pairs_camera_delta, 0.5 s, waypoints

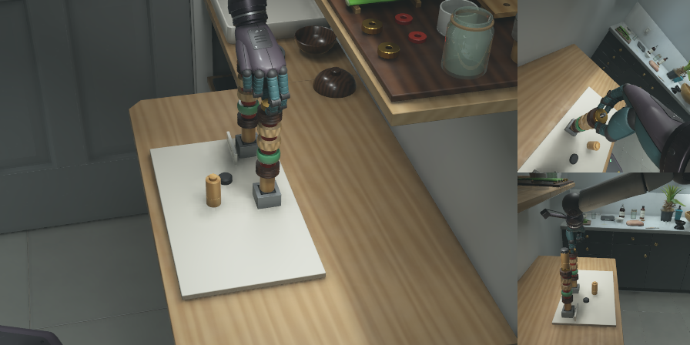R 19 -123 1492, 0 78 62, 35 58 -73, 24, tips 15 28 124, 24 67 125, 6 67 125, -10 43 56, -22 42 51. Base. Camera 1061, 1 -79 -62

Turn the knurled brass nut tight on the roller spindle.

position x=-1 y=-1 z=+0 rotation rx=-0.2 ry=+2.5 rz=+2.5 grip=-15 thumb thumb_x=+2 thumb_y=+11 thumb_z=-3 index index_x=-1 index_y=-6 index_z=-2 middle middle_x=+0 middle_y=-5 middle_z=-2 ring ring_x=+0 ring_y=+0 ring_z=+0 little little_x=+1 little_y=-1 little_z=+1 | base forward=-1 left=+0 turn_left=+0.0
